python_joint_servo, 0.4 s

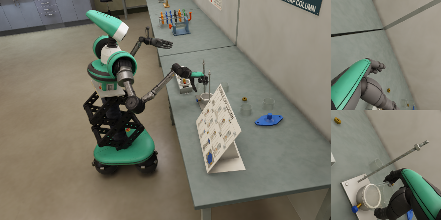R joints -9 57 53 113 66 -72 -16, 468 -542 926, 24 -22 -95, 97 14 22, 64, tips 16 6 124, 24 83 125, 6 85 125, -10 42 56, -22 42 51. L joints 29 18 3 124 58 -66 90, 566 115 999, 25 -97 4, -89 -21 41, 96, tips 15 12 123, 21 -106 124, 4 -106 125, -13 -107 122, -28 -104 102. Torso joints 150. Base. Camera -266 -1688 1740, 31 75 -58, 89 -45 -11
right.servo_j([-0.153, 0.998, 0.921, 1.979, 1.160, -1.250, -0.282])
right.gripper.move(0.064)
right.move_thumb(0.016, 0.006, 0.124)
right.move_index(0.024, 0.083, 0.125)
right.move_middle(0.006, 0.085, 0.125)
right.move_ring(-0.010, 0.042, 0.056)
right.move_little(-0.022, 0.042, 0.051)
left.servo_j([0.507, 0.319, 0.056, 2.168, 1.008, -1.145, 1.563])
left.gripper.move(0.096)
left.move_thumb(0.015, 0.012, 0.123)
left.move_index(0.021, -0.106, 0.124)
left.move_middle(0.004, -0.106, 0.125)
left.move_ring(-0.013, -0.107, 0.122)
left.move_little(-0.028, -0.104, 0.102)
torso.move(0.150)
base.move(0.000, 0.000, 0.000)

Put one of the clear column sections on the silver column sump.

right.servo_j([-0.161, 1.075, 0.831, 1.934, 1.092, -1.097, -0.371])
right.gripper.move(0.049)
right.move_thumb(0.016, 0.028, 0.123)
right.move_index(0.023, 0.072, 0.124)
right.move_middle(0.006, 0.073, 0.123)
right.move_ring(-0.011, 0.042, 0.057)
right.move_little(-0.021, 0.041, 0.052)
left.servo_j([0.505, 0.319, 0.056, 2.168, 1.009, -1.144, 1.562])
